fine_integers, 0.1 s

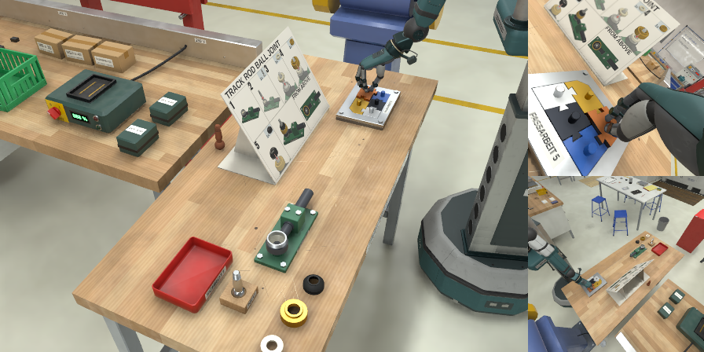R -25 577 48, -6 8 -99, -5 99 9, 4, tips 15 35 124, 24 50 125, 7 56 125. Base. Camera -1499 648 961, 73 15 -67, 16 -99 -4
-2468,57663,4836,876,-30840,-1315,356,1532,3452,12394,2414,4999,12501,686,5617,12544,0,0,0

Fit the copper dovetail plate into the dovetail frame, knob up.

-2545,57777,4846,894,-30824,-1328,0,1527,4400,12136,2325,4716,12427,604,4749,12089,-3,0,2
